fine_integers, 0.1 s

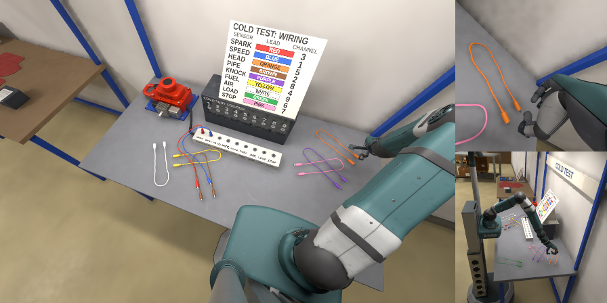R 593 -252 94, -3 -18 -98, 98 -22 1, 13, tips 18 27 107, 17 67 107, 7 43 74. Base. Head 21 61. Camera 2 195 840, 45 17 -88, 35 -94 0
59297,-25156,9402,23517,18826,-2002,1280,1751,2713,10652,1739,6659,10745,652,4327,7418,0,0,0,3612,10724

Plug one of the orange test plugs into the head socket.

59427,-25211,7173,23441,18765,-1933,1334,1766,2669,10627,1671,6672,10762,652,4330,7433,0,0,1,3605,10722
